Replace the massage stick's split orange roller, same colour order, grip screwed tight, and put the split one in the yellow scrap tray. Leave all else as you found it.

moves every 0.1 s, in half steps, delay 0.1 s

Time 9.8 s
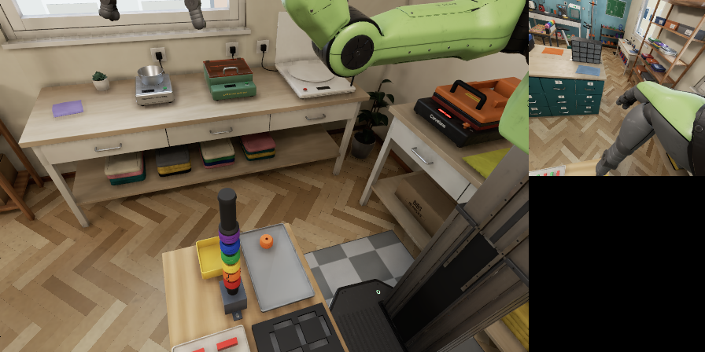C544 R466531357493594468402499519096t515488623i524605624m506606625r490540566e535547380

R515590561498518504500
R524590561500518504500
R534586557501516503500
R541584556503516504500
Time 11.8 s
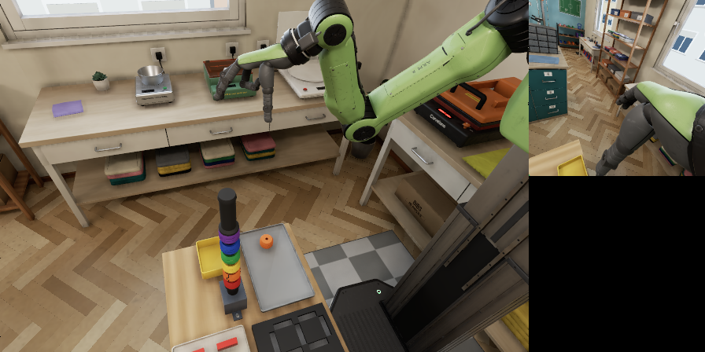C544 R493580387474594476412487546096t515488623i524605624m506606625r490540566e565600409

B464499543
B476499526
hold
hold
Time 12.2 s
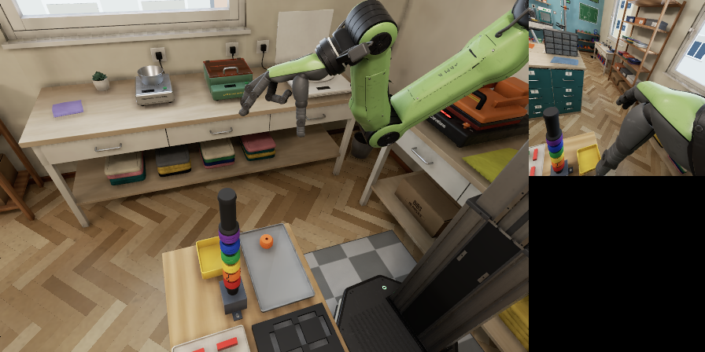C544 R509578373475593473408486535096t515488623i524605624m506606625r490540566e574601404

R484510496
hold
hold
hold
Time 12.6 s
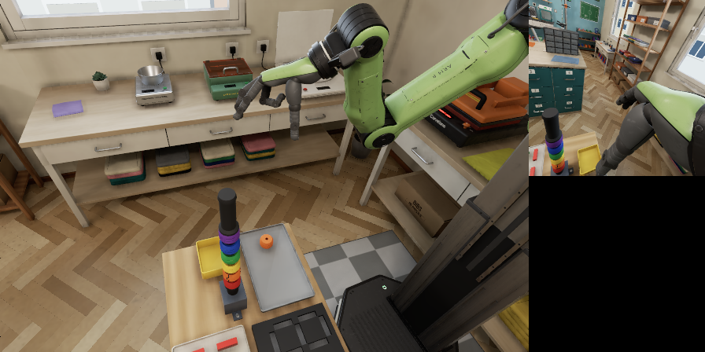C544 R506580373476593473407487535096t515488623i524605624m506606625r490540566e574601403

hold
hold
hold
hold
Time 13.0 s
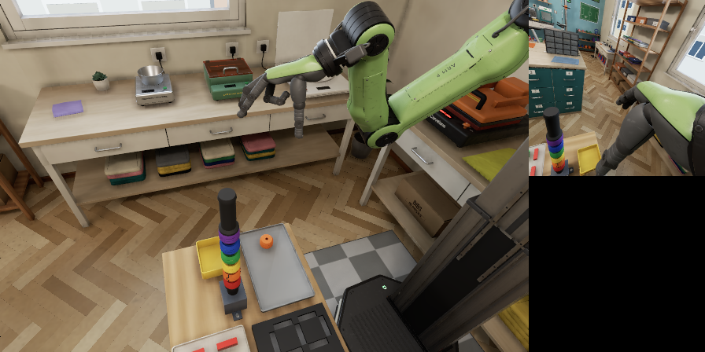C544 R506580373476593473407486535096t515488623i524605624m506606625r490540566e574601404

R489502477483512489500t500507501i500489501m500493500
R471506450465526476500t500512501i500485501m500488500
R450512421461528467500t500513501i500487500m500488500
R436516404463526462500t500512500i500496500m500488500
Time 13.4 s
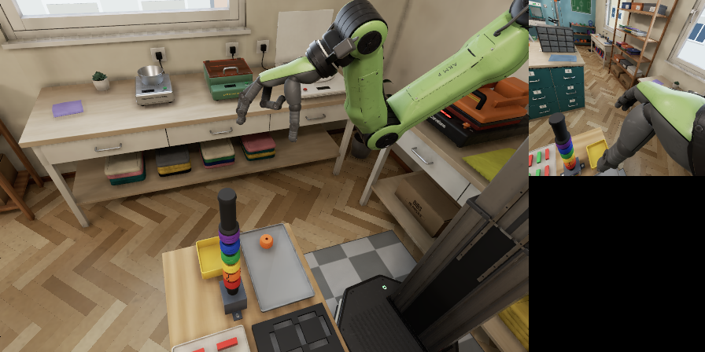C544 R504580368481591463411499545087t515495624i524594626m506599625r490540566e571598398

R435516405473524460500t500506500i500495500m500495500
R442514420483522458500t500505500m500495500
R452510443493518461500t500505500i500498500m500498500
R461508470503510463500t501516499i500494500m500492499r500500498
